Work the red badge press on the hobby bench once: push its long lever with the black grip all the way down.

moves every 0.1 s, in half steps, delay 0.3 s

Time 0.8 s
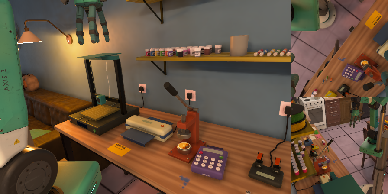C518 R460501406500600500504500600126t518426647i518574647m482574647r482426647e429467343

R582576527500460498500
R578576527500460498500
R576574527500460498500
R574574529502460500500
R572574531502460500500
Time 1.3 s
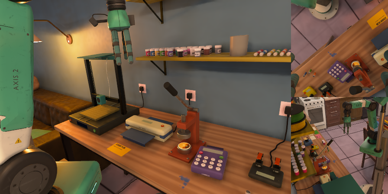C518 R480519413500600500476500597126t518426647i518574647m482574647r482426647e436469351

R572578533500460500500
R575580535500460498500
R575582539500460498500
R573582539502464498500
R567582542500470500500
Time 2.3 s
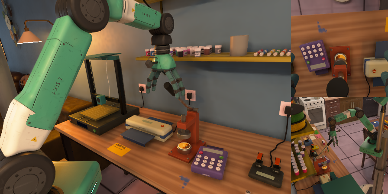C518 R514557430499600499425500566126t518426647i518574647m482574647r482426647e462484374

hold
hold
hold
R500502502
R500514500
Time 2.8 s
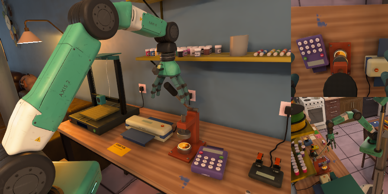C518 R518563433500600500424500565126t518426647i518574647m482574647r482426647e467489379

R498528498
R491540489
R485544481
R476554472
R470564464
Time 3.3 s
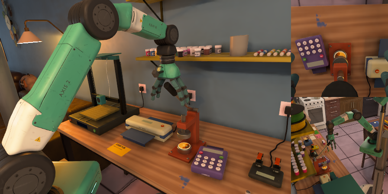C518 R518566433500600500424500565126t518426647i518574647m482574647r482426647e467489379

R467578462
R470584464
R472590468
R476590472
R480582477
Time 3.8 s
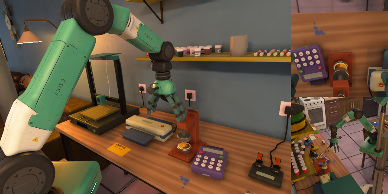C518 R511581426500600500424500565126t518426647i518574647m482574647r482426647e464486376

R487568485
R493552490
R496540494
R498534496
R498530498
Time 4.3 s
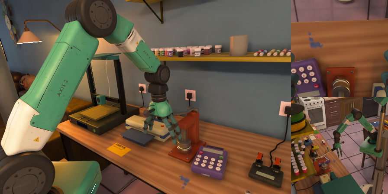C518 R506599420500600500424500565126t518426647i518574647m482574647r482426647e466487377

R500522500
hold
hold
R500502502
R504482506
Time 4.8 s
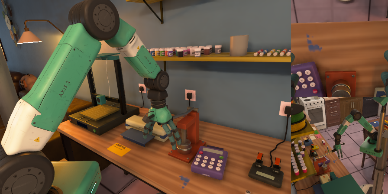C518 R506604419501600501424500565126t518426647i518574647m482574647r482426647e468489379

R511450513
R517418521
R524402528
R528400534
R533402542
R537406546
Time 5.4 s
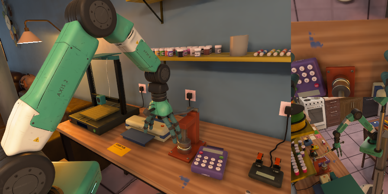C518 R507595421500600501424500565126t518426647i518574647m482574647r482426647e465487377

R537416544
R530428536
R509426511
R485418483
R461414455
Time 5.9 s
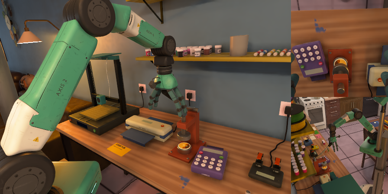C518 R515572430500600500424500565126t518426647i518574647m482574647r482426647e465487377

R450420439
R443426432
R441430430
R441436430
R445442434
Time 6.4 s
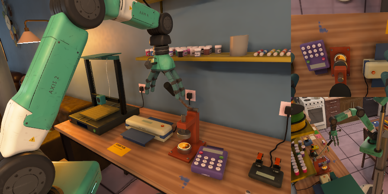C518 R511554425500600500424500565126t518426647i518574647m482574647r482426647e459481370

R456456449
R470470464
R485486481
hold
R500500500
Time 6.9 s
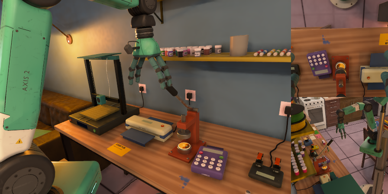C518 R497539409501600501424500565126t518426647i518574647m482574647r482426647e445471355

hold
hold
hold
hold
hold
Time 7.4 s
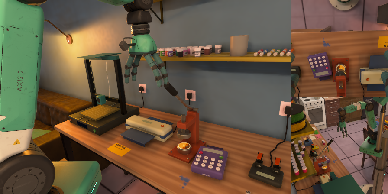C518 R495537407500600500424500565126t518426647i518574647m482574647r482426647e443470352

hold
hold
hold
hold
hold
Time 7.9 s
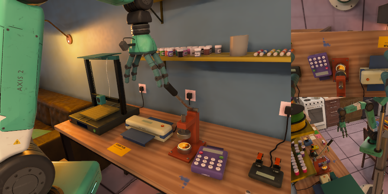C518 R495537407500600500424500565126t518426647i518574647m482574647r482426647e443470353

hold
hold
hold
hold
hold
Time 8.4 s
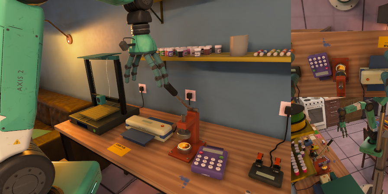C518 R495537407500600500424500565126t518426647i518574647m482574647r482426647e443470353

done
